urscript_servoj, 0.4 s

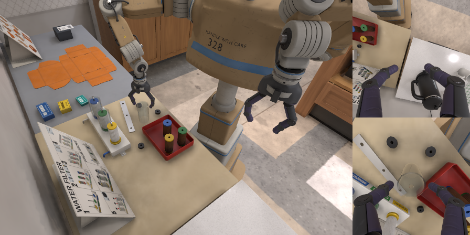R joints 89 52 -124 121 -59 -18 44, 271 -330 116, 0 0 -100, -35 94 0, 71, tips 0 -44 146, 0 44 146. L joints 138 19 -120 86 -84 45 56, 406 237 463, 0 0 -100, -1 100 0, 54, tips 0 35 146, 0 -35 147. Torso joints 631. Base. Camera 871 255 888, -58 -37 -72, -56 82 4
servoj([1.5547, 0.9040, -2.1680, 2.1190, -1.0370, -0.3184, 0.7713]) # right
rq_move(111) # right
set_thumb([0.000, -0.044, 0.146]) # right
set_index([0.000, 0.044, 0.146]) # right
servoj([2.4062, 0.3390, -2.1002, 1.4930, -1.4699, 0.7816, 0.9841]) # left
rq_move(147) # left
set_thumb([0.000, 0.035, 0.146]) # left
set_index([0.000, -0.035, 0.147]) # left
set_torso([0.631])
set_base([0.000, 0.000, 0.0000])

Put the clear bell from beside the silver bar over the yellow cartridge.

servoj([1.4680, 0.8858, -2.1761, 2.0470, -0.9642, -0.3632, 0.7088]) # right
rq_move(174) # right
set_thumb([0.000, -0.031, 0.146]) # right
set_index([0.000, 0.032, 0.147]) # right
servoj([2.4063, 0.3396, -2.0995, 1.4940, -1.4698, 0.7818, 0.9847]) # left
rq_move(146) # left
set_base([0.000, 0.000, -0.0001])
